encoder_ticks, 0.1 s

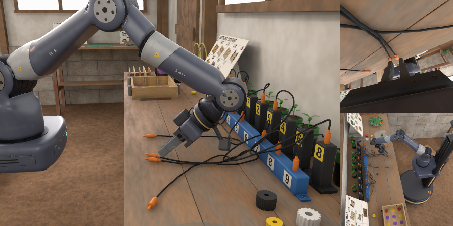R joints 23 67 52 0 107 1, 473 -171 39, -65 28 -70, -40 -92 0, 18. Torso joints 484. Base. Camera 391 -924 373, 12 95 -30, 99 -12 0
2307,2805,2635,2053,3266,2055,18,484,0,0,2048

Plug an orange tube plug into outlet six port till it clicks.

2307,2810,2657,2048,3240,2050,18,484,0,0,2048
